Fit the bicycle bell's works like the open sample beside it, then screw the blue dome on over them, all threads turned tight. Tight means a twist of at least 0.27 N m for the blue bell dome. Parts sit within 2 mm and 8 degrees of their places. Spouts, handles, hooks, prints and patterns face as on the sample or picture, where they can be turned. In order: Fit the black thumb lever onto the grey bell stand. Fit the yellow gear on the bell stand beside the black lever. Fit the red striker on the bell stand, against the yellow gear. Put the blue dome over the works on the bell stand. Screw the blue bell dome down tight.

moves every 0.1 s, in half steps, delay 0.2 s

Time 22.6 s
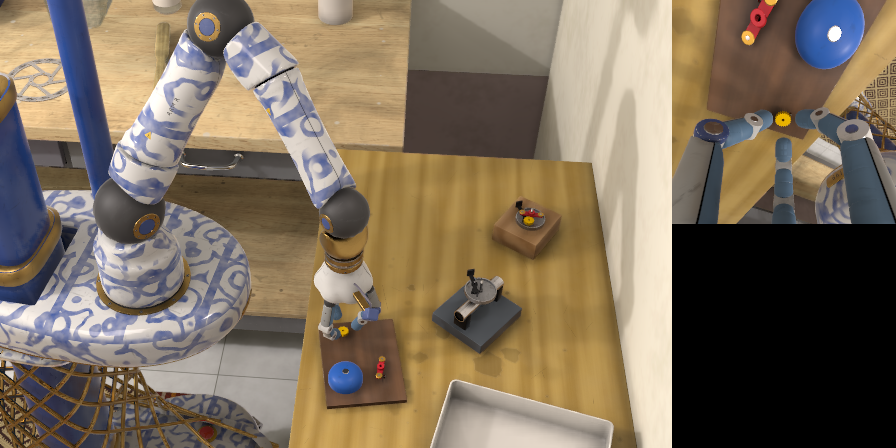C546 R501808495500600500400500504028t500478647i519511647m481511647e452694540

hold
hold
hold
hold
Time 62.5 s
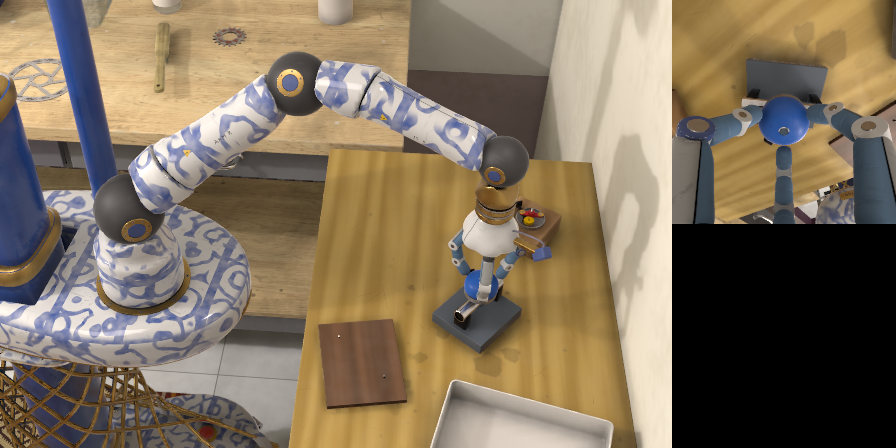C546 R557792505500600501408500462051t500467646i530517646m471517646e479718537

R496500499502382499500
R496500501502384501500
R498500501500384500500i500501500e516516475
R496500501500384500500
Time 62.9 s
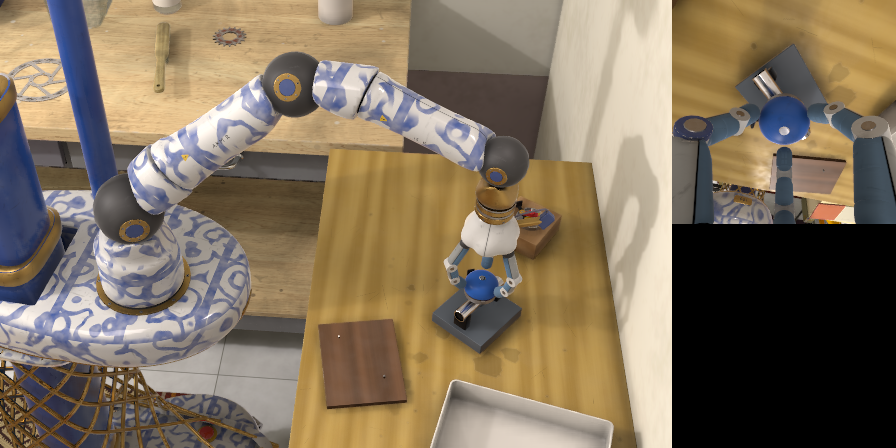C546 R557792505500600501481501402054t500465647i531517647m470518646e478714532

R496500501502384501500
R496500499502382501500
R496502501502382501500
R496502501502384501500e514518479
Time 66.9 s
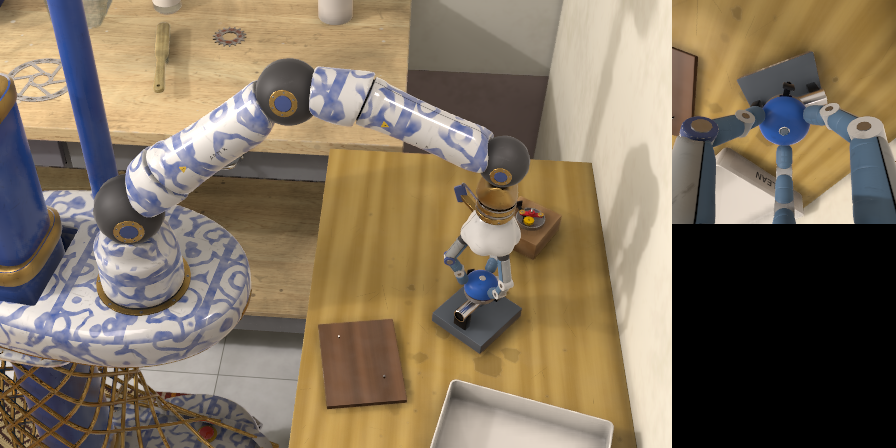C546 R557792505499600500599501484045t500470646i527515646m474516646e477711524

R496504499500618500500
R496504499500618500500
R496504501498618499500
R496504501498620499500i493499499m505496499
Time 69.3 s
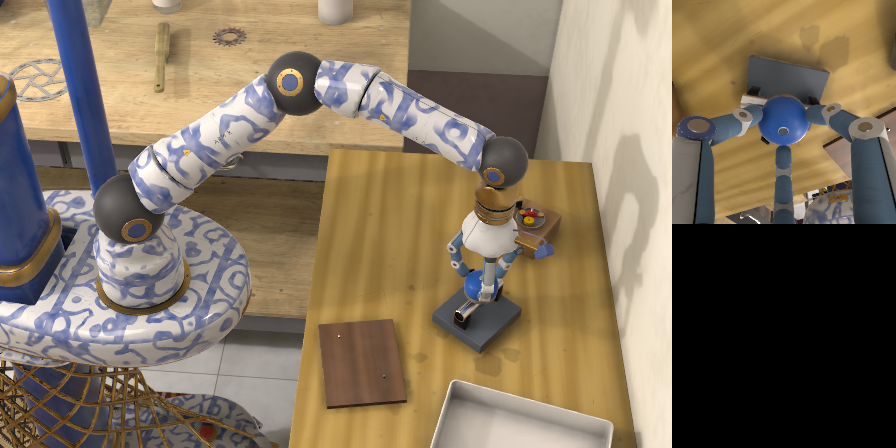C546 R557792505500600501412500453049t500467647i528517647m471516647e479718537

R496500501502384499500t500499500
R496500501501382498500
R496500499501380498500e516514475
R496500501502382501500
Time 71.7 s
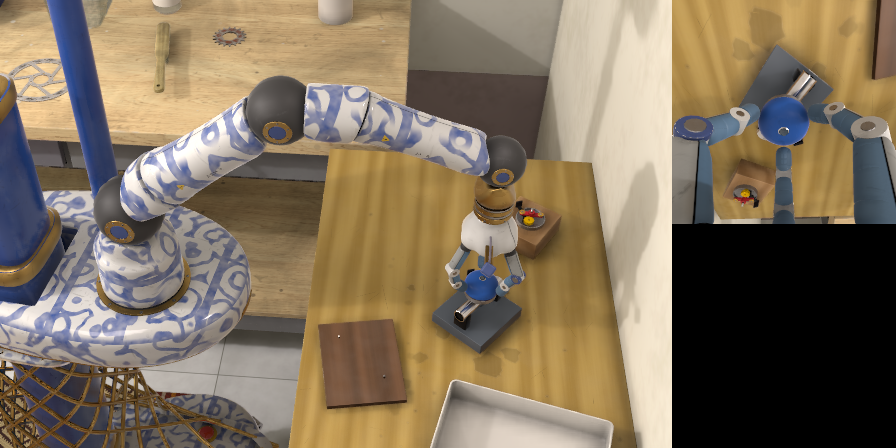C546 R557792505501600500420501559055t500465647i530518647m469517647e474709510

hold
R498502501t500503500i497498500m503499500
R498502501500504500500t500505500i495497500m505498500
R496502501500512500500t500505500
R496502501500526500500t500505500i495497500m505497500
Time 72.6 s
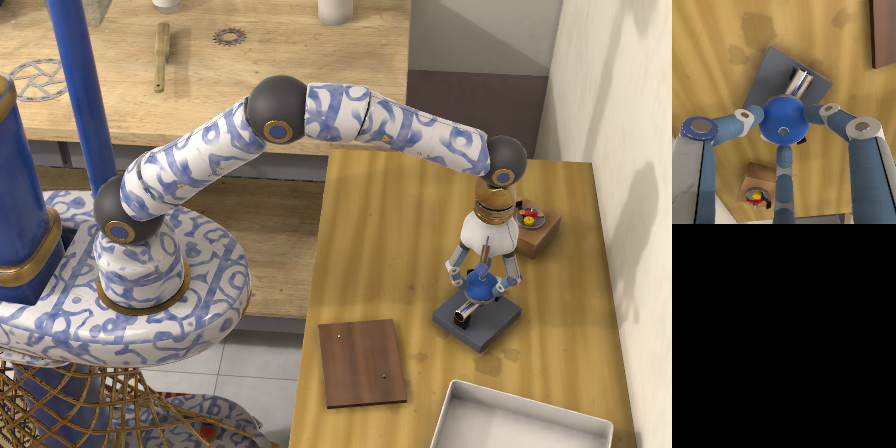C546 R557792505501600500435500576047t500469647i527515647m473516647e475709511

R498502499500618500500i493497498
R496502499498618499500
R496502501498620499500
R496502501500618500500t500504499e526530524
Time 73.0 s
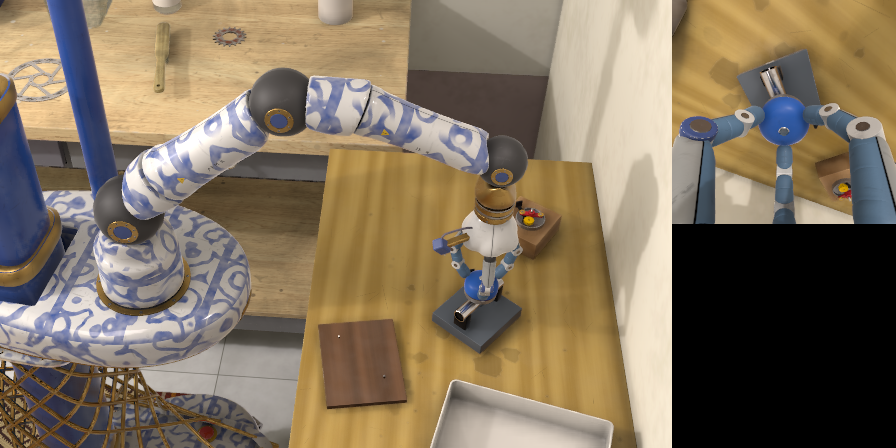C546 R557792505500600500506500600045t500469646i527515646m473516646e475709515

R496502499500618500500
R498502501498618501500
R496502499498618501500
R496502499498616499500
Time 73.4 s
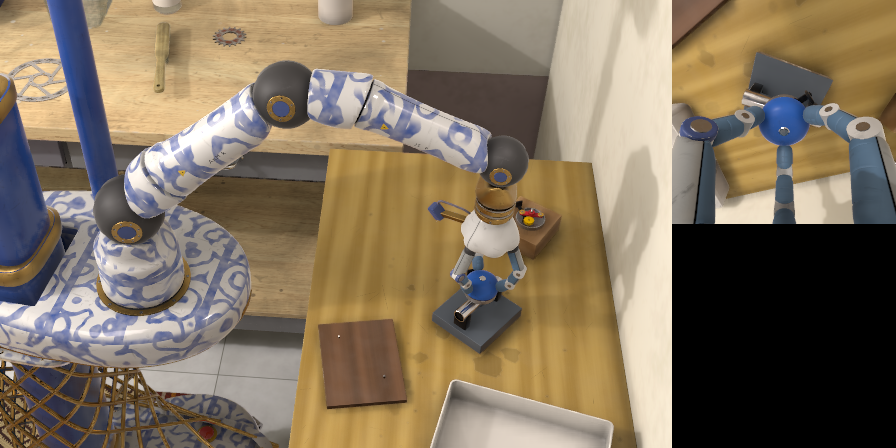C546 R557792505500600500581500558045t500470646i527515646m473516646e476710521

R496502499498620499500
R496502501498618499500
R496502501498616499500
R496502501498618499500
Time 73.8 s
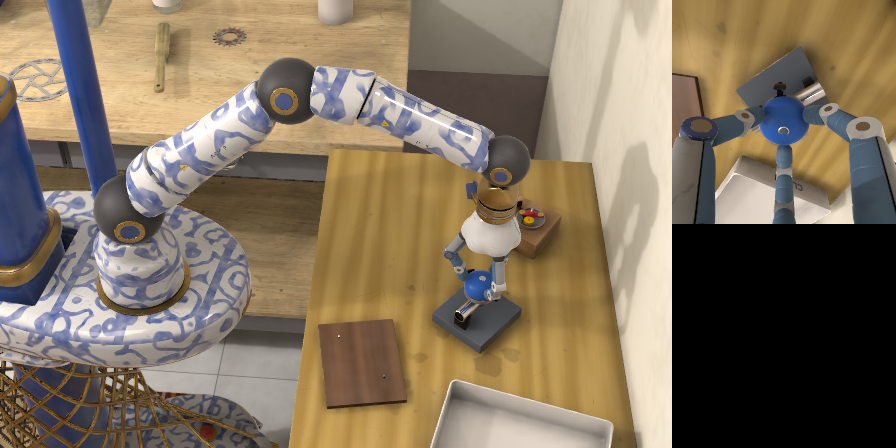C546 R557792505499600500593501462045t500470646i527515646m474516646e477712525

R496504499498618499500
R496502501498620499500i492498498m505495499e522532519
R496502501498620499500
R496504501498618499500
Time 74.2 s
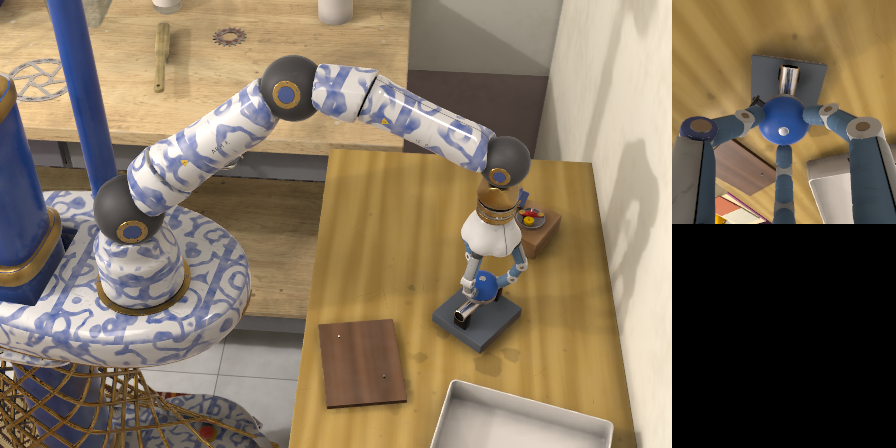C546 R557792505499600500530501405045t500470646i527515646m474515646e478714529

R496504501498618499500
R496504501498616499500
R496504501498616499500
R496504501498614499500e521536513
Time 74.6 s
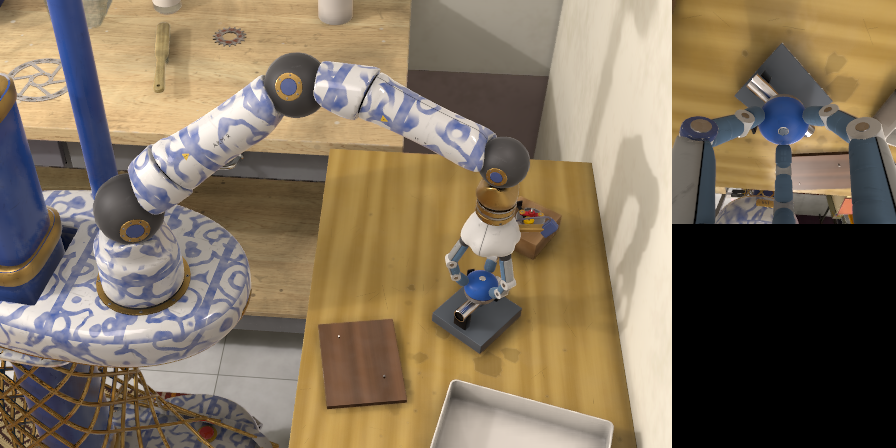C546 R557792505500600501454500411044t500470646i526515646m474515646e479716534

R496504501498594499500
R498504501500564500500t500505498i494497498m506497498
R496504501501534498500
hold
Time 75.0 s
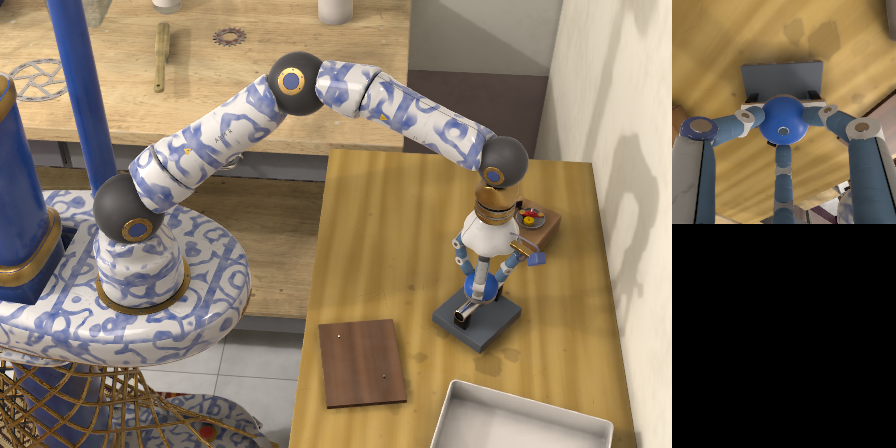C546 R557792505500600500403500476044t500470646i525515646m474515646e480719539

hold
hold
R498502501t500502499i497499499m502498499
R498502501500496500500t500499500i500500501m501500500
R498500501500488500500i501500500m499500500
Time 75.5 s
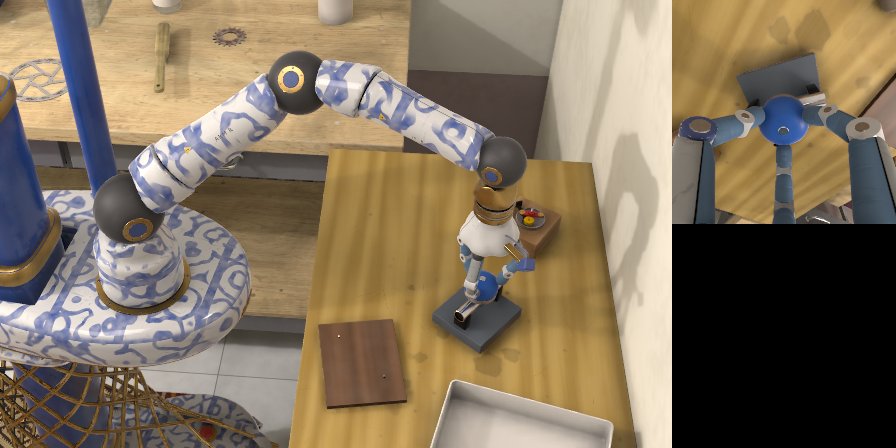C546 R557792505501600501400501498043t500470646i526515646m474515646e480719539

R496500501500474500500t500498500i501501500m499501500
R496500501500438500500t500497500i502501499m498501500
R496502499500400500500t500497500i503501500m497502500
R496500499500384500500e514512473
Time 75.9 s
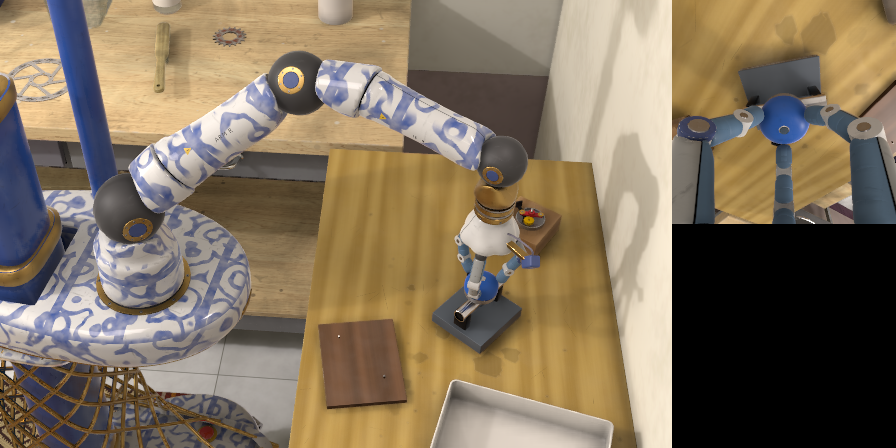C546 R557792506500600501402500482047t500468646i527516646m473515646e480719539

R496500501502384501500i502501500m498501500
R498500501502384499500t500499500m498501500
R498498501502382499500t500499501i501501500
R496500501500382500500
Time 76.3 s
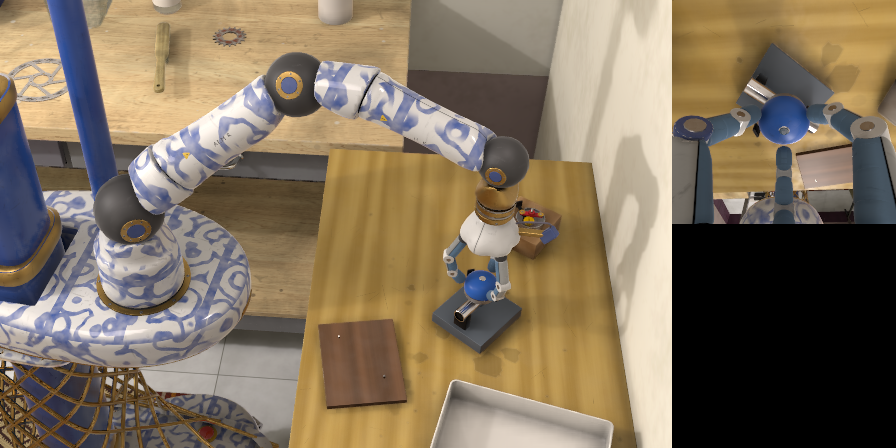C546 R557792506499600501449500414052t500466646i530517646m470517646e479717535

R496500501500384500500
R496500499502382501500e516514475
R496500499502382501500
R496502501502382501500
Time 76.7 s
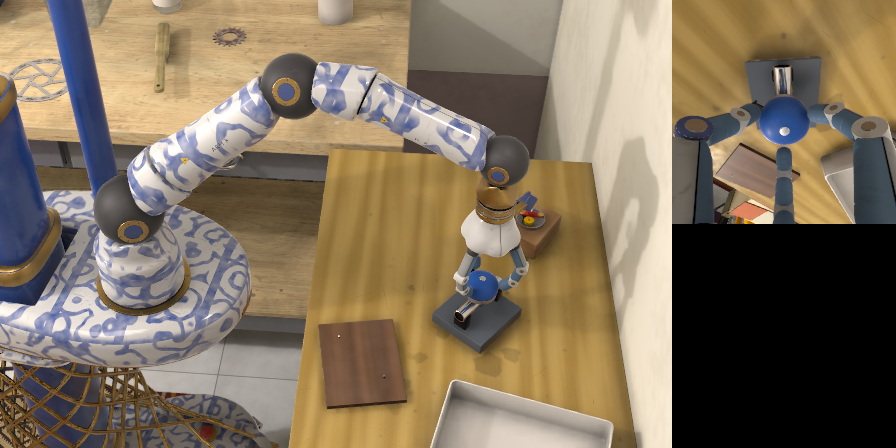C546 R557792505499600500534500406054t500465647i530518646m469518646e478714530

R496500501502384501500
R496500501502382501500
R496500501502380499500
R496500501501382498500
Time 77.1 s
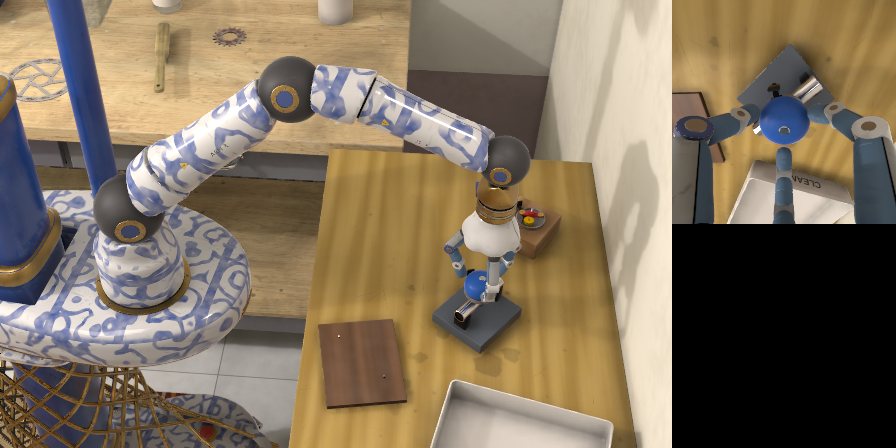C546 R557792505499600500594501467054t500465647i530518646m469518646e477712526

R496500501500384500500e516518482
R496500501500382500500
R496502501502384501500
R496500499502382501500
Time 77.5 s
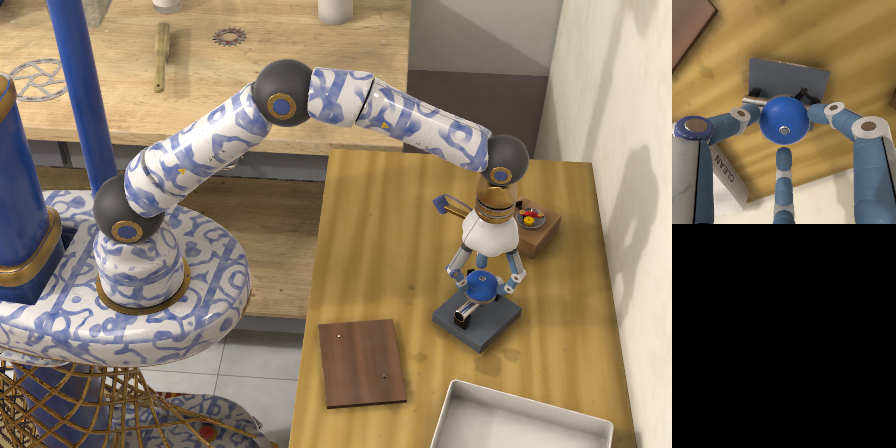C546 R557792505499600499585501552054t500465647i530518646m469518646e476710521

R496500499500382500500
R496500501500382500500
R496502501502382501500
R496502501502382501500
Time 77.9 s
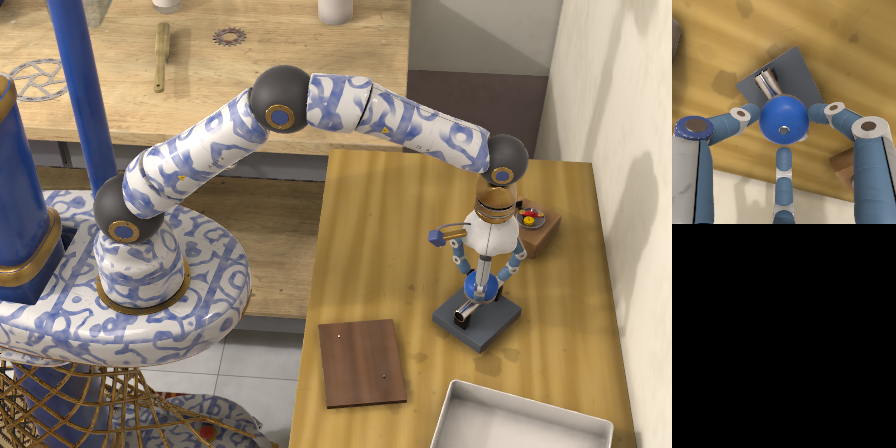C546 R557792505500600499513501599054t500465647i530518646m469518646e475709516

R496500501502388499500e516522482
R496500501501408498500
R496500501500436500500
R498500501500466500500
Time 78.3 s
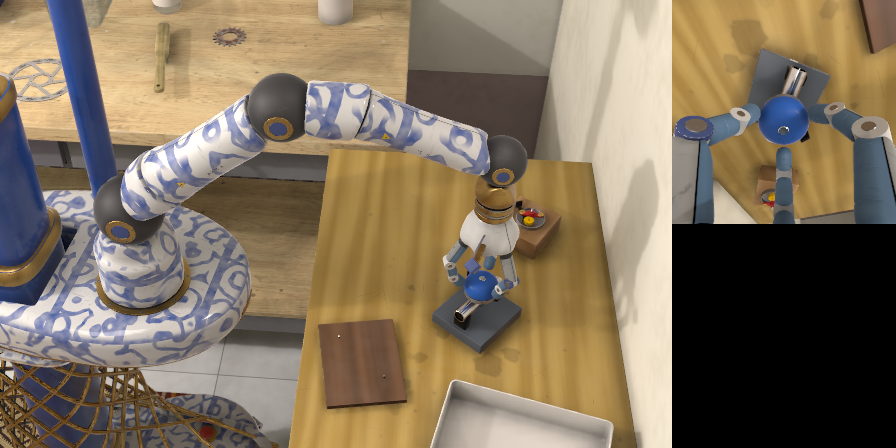C546 R557792505500600500434500575054t500465647i530518646m469518646e475709511

hold
hold
R496502501t500503500i498499500m502499500
R496502499500504500500t500505500i496498500m507496500
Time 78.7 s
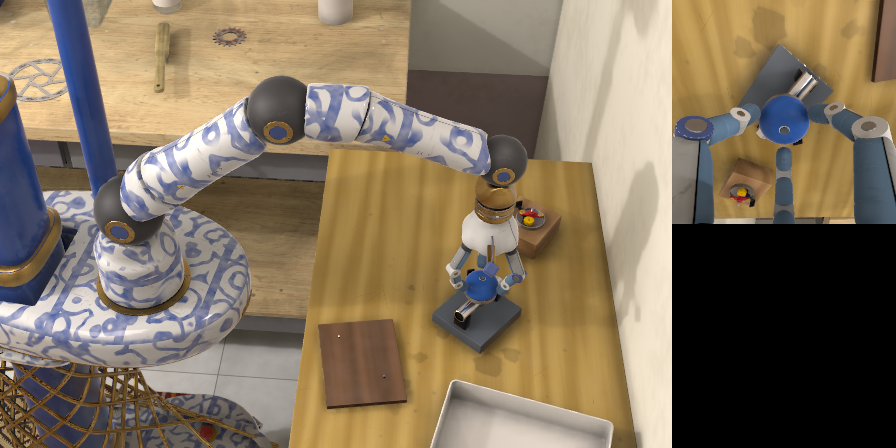C546 R557792505501600500419501559054t500465647i530518646m469518646e475709510

R496502499500512500500t500505500m505497500
R496504501500526500500t500505500i496498500m504498500
R496504501500562500500t500501500i496498500m499500500
R496502499500598500500t500504499i497498499m503497499
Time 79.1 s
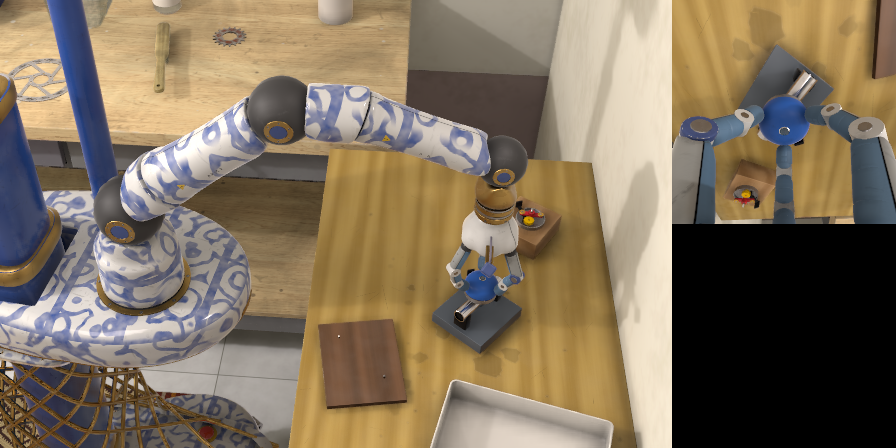C546 R557792505500600500423500564047t500469647i528516646m473516647e475709510

R496502501498616499500t500507498i494496498m508494498
R496504501498620499500
R496504501498618499500t500506498
R496504501500618500500i494497498
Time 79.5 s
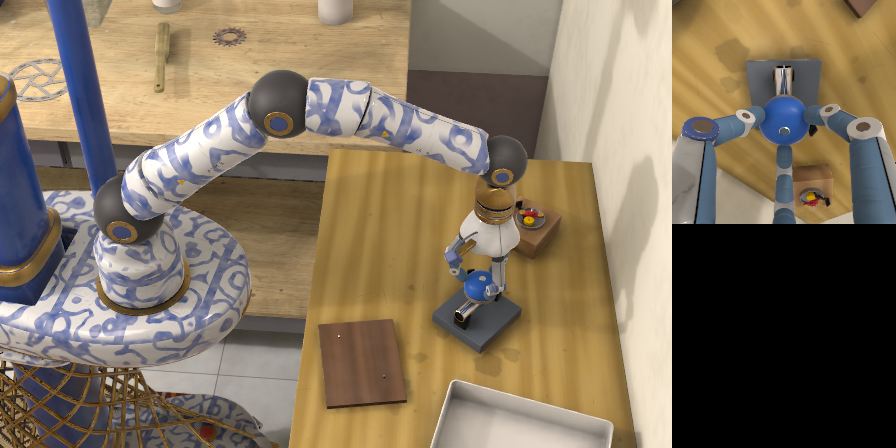C546 R557792505500600500474501597045t500470647i527516646m473516647e475709513

R496504501500618500500
R496504501499618502500
R496504501499618502500
R496504501498618499500e524530524
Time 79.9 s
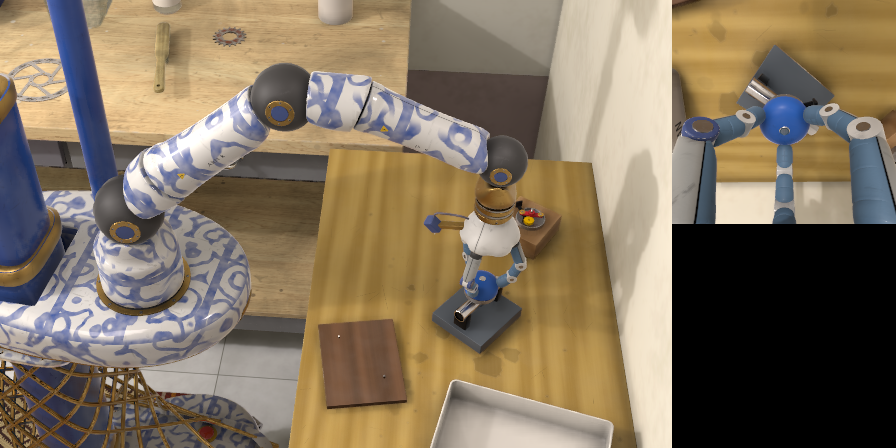C546 R557792505500600499558500581044t500470647i527515646m474516647e476710518

R496504501498620499500
R498504501498618499500
R498504499500618500500
R496504499500618500500i493498498
